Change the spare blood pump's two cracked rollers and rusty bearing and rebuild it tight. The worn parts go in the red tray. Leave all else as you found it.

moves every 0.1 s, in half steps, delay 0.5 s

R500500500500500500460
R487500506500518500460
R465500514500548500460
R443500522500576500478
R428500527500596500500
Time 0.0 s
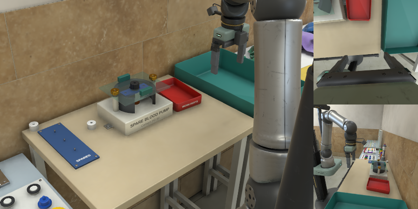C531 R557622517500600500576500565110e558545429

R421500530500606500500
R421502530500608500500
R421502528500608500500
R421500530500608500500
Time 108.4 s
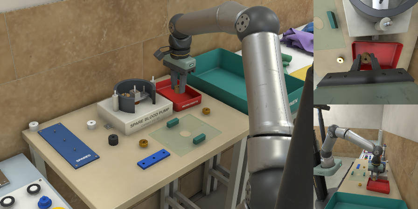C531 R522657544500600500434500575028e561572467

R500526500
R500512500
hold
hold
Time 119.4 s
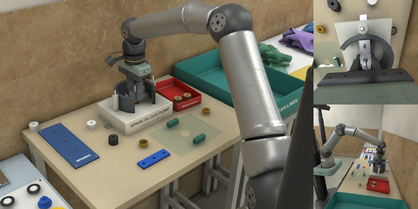C531 R485654526500600500434500575030e544569462

R500430500
R498428500
R499436496
R496456477
R492472454
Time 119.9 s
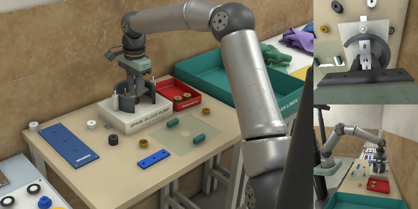C531 R485648525500600500434500575030e545568462

R489486431
R488496412
R486504400
R483510395
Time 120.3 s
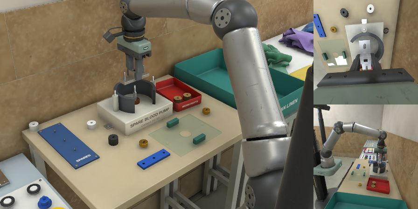C531 R485633523500600500434500575030e545564457

R483518397
R484526399
R486540404
R487554410
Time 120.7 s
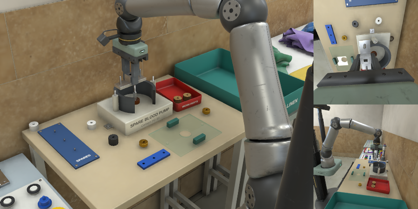C531 R483632508500600500434500575030e547557449

R488570424
R491582441
R495586462
R496580479
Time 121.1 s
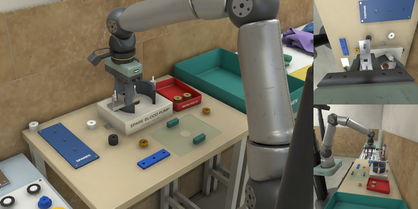C531 R479638482500600500434500575030e548549433

R498564489
R499546496
R500524500
R500508500
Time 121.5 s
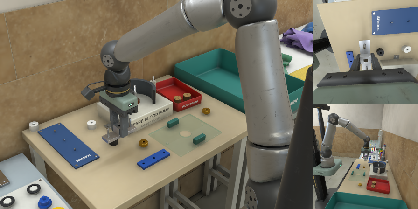C531 R477656469500600500434500575030e545549433

hold
R500498500
hold
hold
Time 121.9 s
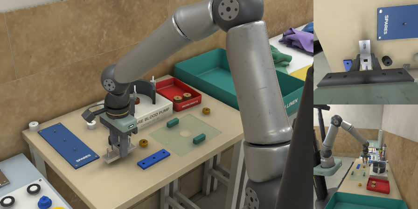C531 R476667468500600500434500575030e541552438

R500502500
R500506500
R500508500
R500510500
R500510500
R500510500
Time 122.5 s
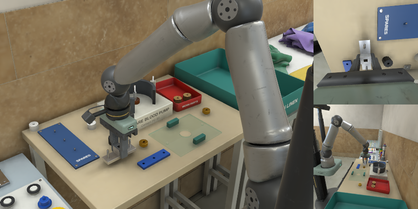C531 R476667468500600500434500575030e541552438

R500508500
hold
hold
hold
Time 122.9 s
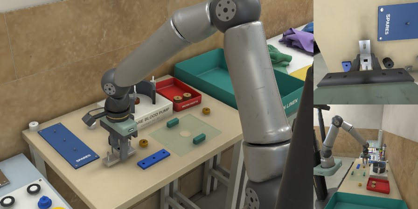C531 R476669468500600500434500575030e540553439

R500502500500500500510
hold
hold
hold
R500496500
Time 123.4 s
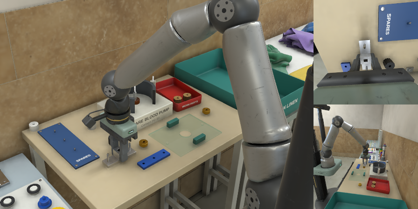C531 R476670468500600500434500575030e540553440

R500478500
R500456500
R502436502
R501424506500500500506
R504418521
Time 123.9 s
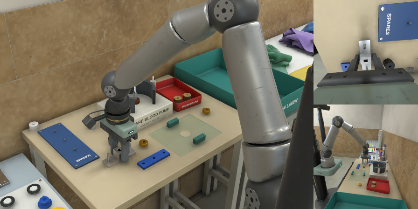C531 R476670468500600500434500575040e540553440

R506418542e524492490
R510430565
R513446584
R513462594
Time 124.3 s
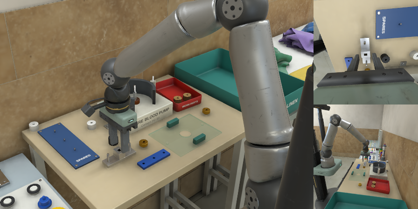C531 R477657468500600500434500575042e544549433

R514476598
R516484601
R516490601
R515494603
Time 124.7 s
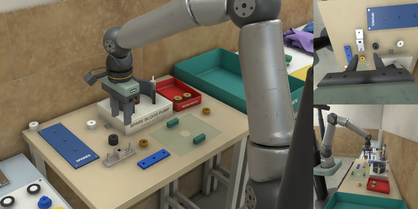C531 R478641482500600500434500575046e548549434

R516500599
R514510586
R511522569
R506538542
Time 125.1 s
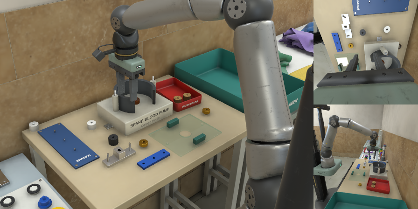C531 R482637504500600500434500575046e547555446

R503550519
R499562506
R500570502
R500560500
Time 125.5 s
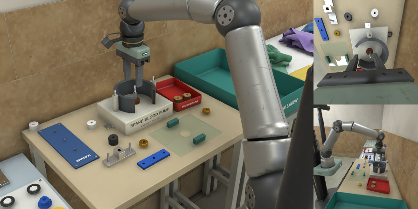C531 R485639523500600500434500575046e545565458

R500542500
R500522500
hold
hold
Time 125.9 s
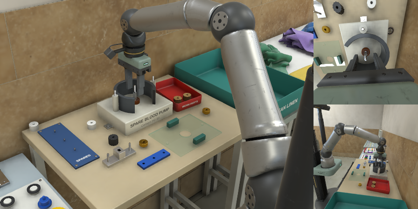C531 R485652526500600500434500575046e544569462

R500500500500500500460
R500500500500500500460
R500500500500500500469
hold
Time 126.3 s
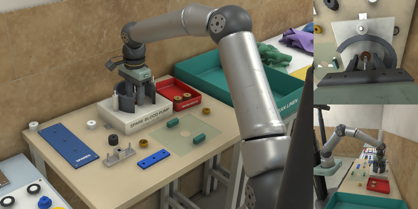C531 R485658526500600500434500575046e544570463

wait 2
R500498500500484500500
R500496500500468500500
R500494500500464500500
R500492500500464500500
R500494500500464500500
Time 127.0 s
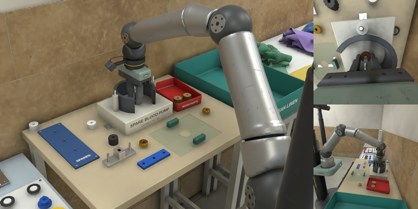C531 R485658526500600500434500575031e544570463

R498496500500464500500
R500496500500464500500
R500494500500464500500
R500492500500464500500
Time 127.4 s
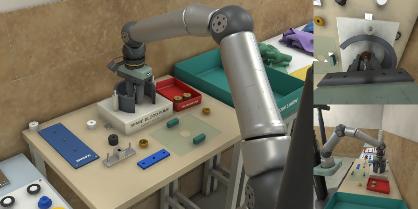C531 R485657526500600500419500558031e546571464

R500492500500464500500
R502496500500464500500e515506509
R500496500500466502500
R500498500500480500500
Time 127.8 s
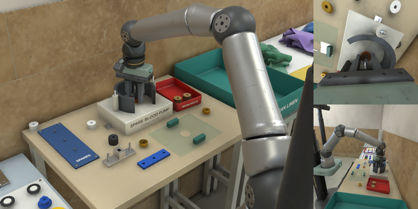C531 R485656526500600500406500534031e547571465

hold
R498500500500500500500
R500500500
R500496500
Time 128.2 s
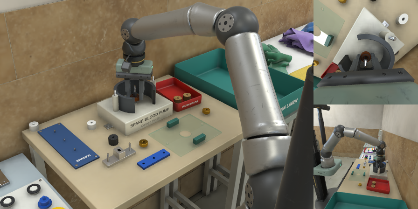C531 R485655526500600501400500506031e550572467

R500480500
R500462500
R500442498
R500432500
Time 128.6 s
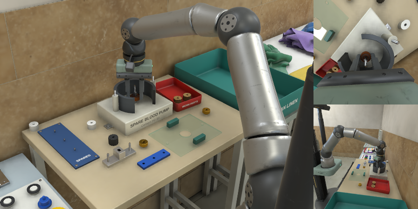C531 R485655526500600500400500501031e550572467

R504434503
R510446510498502500500
R527460528498504500500
R544474547500506500500
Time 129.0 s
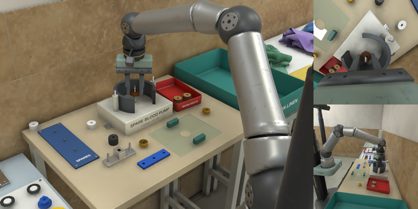C531 R485647526500600500400500501031e550570465

R561488565500508500500
R569500574500508500500
R573512577500508500500
R572526573502508500500
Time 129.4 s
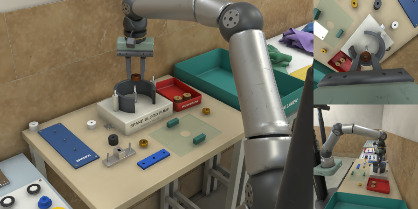C531 R487635527500600500400500502031e550568463

R565548567502510500500
R554566557500510498500
R535576539500508498500
R522576524502506500500
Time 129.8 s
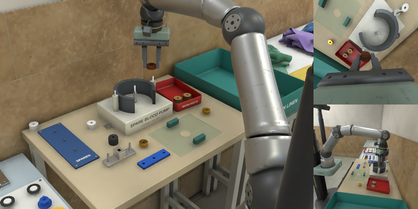C531 R503634544500600500400500508031e554575469

R512562510
R505546505500502500500
R500524500
R498510500
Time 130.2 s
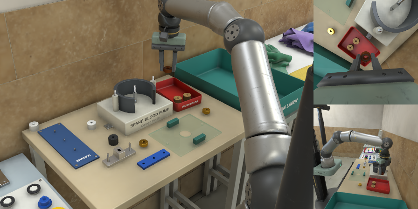C531 R514647556500600500401500515031e556584476

hold
R500500500
hold
hold
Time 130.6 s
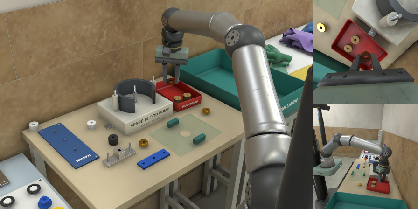C531 R516658558500600500401500517031e558587478

R500514500
R500530500e509512508
R500542500
R500542500
R500536500
R502524500
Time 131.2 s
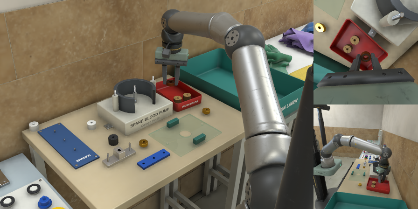C531 R516658558500600500401500517031e558588478

R500512500
hold
hold
R500500500500500500510
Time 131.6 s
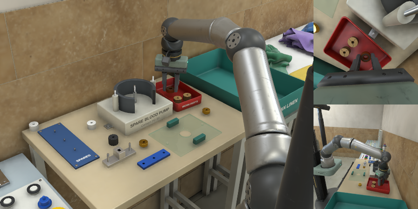C531 R516667558500600500401500517031e559591480

hold
hold
hold
R500488500
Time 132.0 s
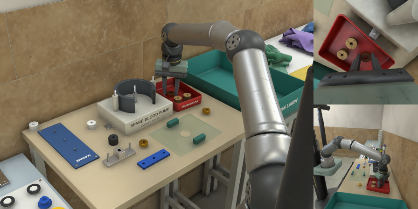C531 R516669558500600500401500517031e559591481

R500466500
R500444500
R498428500
R491420496500500500511
R477416492
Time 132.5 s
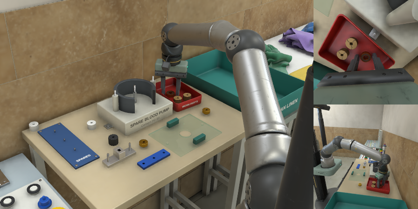C531 R516669558500600500401500517041e559591480

R459426482
R436442474
R420462469500516500500
R418482468500544500500
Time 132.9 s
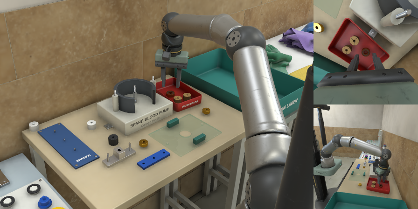C531 R516656558500600500401500517041e558586478

R424494471500570500500
R431498475500590500500
R435500476500602500500
R437500476500606500500
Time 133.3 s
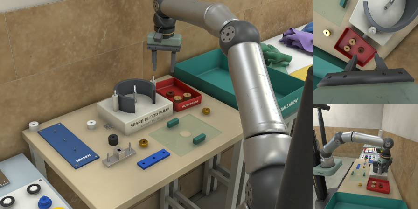C531 R507642554500600501401500517052e552583475

R437500476500604500500
R438502474500604500500
R437502476500606500500e458516488
R437502476500606500500
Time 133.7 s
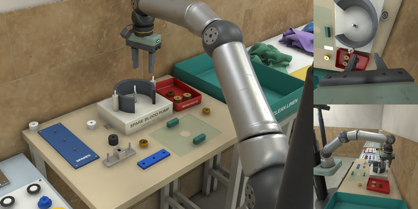C531 R490640548500600501421500562052e541582473

R437502476500604502500
R437502476500600500500
R449502480500576500500
R460504484500538500500
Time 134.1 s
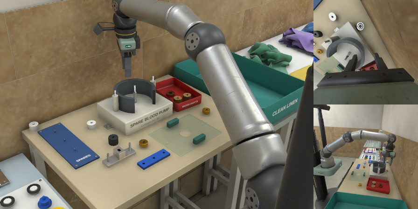C531 R474640541501600500500500600052e527585469

R478500490
R489502496
R496502499
hold
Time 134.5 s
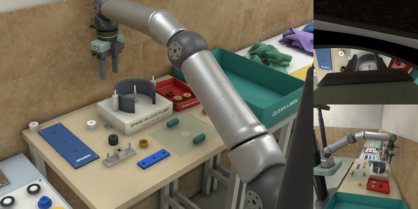C531 R461640536500600500569500572052e517590466

hold
hold
R502522502500500500494
R502548502
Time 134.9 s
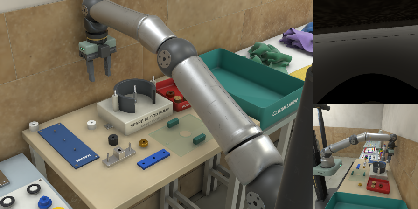C531 R456640534500600500576500565052e514592466

R502570502
R502582500
R500588500
R500582500
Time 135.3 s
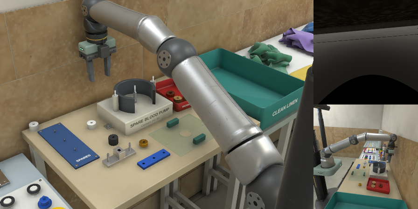C531 R456642534500600500576500565050e515592466

R500564500
R500544500
R500522500
R500508500
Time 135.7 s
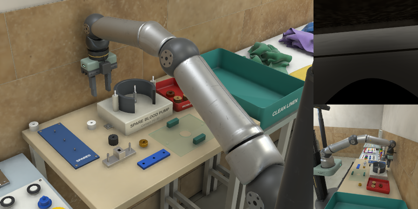C531 R456660535500600500576500565046e516593468

hold
hold
R500498500500500500460
R500500500500500500460
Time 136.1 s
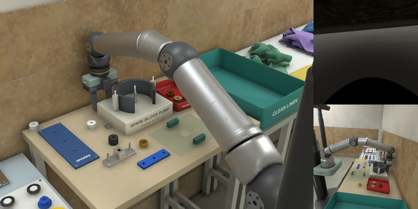C531 R456670535500600500576500565046e516595469

R500500500500500500460
R500500500500500500490
R500500500500500500490
R500500500500500500490
hold
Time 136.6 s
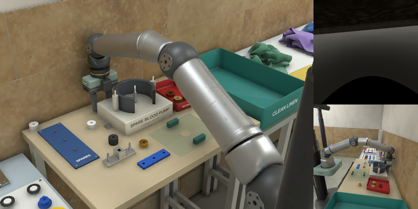C531 R456670535500600500576500565044e516595469

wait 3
R500484500
R500464500
R500444500
R500434500500496500500
R500426498500478500500
R502420498500456500500
R515416497500430500500
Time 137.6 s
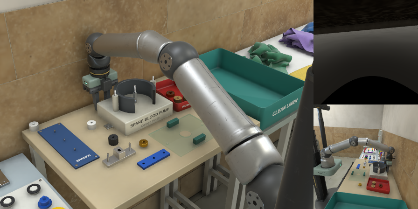C531 R456669535500600500576500565030e516594469

R530420491500410500500
R550434485500404500500e558444495
R565456480498404500500e575436490
R577478478498404500500e582434485
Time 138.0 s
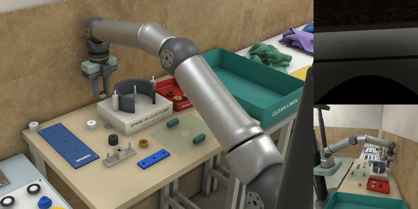C531 R456653534500600500567500574030e517590466

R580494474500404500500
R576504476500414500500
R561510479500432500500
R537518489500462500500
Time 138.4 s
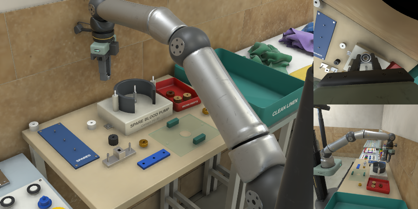C531 R465637532500600501506500600030e528579465

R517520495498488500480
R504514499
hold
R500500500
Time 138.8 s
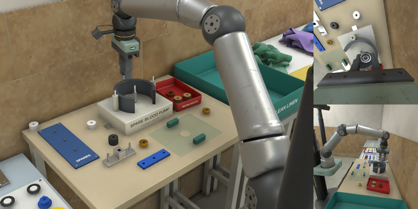C531 R482636527500600500442499582028e545567460

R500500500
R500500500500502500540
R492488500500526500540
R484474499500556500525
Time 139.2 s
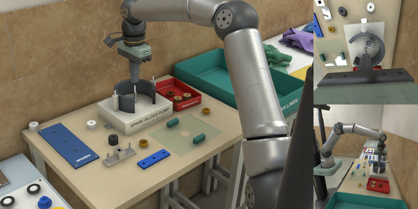C531 R485639526500600500434500575000e546567460

R472482497500574500500
R466504498500578500500
R472532499500560498500
R488554500500534498500
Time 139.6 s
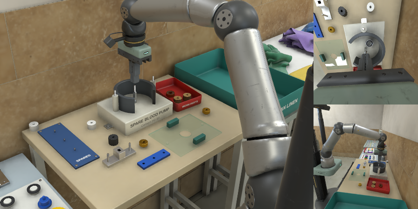C531 R485639526500600500436500577031e545567460

R498570500500514500500
R502576500
R500564500
R500550500
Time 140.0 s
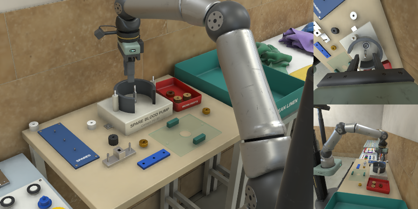C531 R479638525500600500485500599041e539568459

R500530500
R500512500500500500460
hold
hold
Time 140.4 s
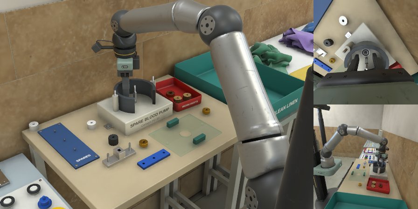C531 R478653525500600500495500600041e538571462

hold
hold
hold
R500482500
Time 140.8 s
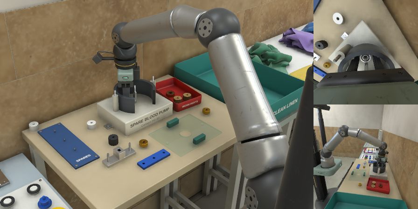C531 R478658525500600500495500600030e537572463

R500462500
R500446500
R500436500
R500432500
R502436498500494500500
R510450500500464500500
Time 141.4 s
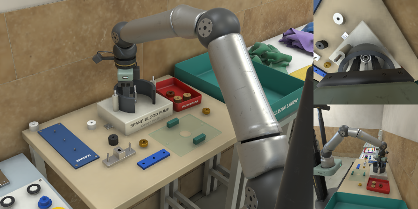C531 R478655525500600500495500600030e537571462

R520464502500430500500
R530488504500416500500e537496509
R534506502500418500500
R524518503500448500500
